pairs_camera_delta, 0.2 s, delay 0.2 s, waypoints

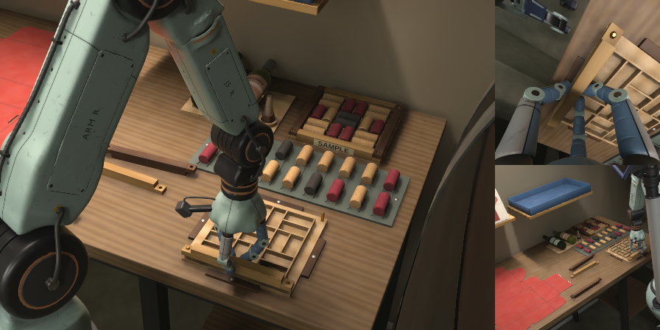R -21 164 1203, -5 83 56, 39 -50 77, 17, tips 0 -19 147, 12 10 145, -11 10 145. Base. Camera 915, 3 -78 -62

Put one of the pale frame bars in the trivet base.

position x=+0 y=+2 z=+2 rotation rx=+0.1 ry=+0.0 rz=-0.1 grip=+9 thumb thumb_x=+0 thumb_y=-5 thumb_z=+0 index index_x=+5 index_y=+3 index_z=+0 middle middle_x=-5 middle_y=+3 middle_z=+0 | base forward=+0 left=+1 turn_left=+0.0
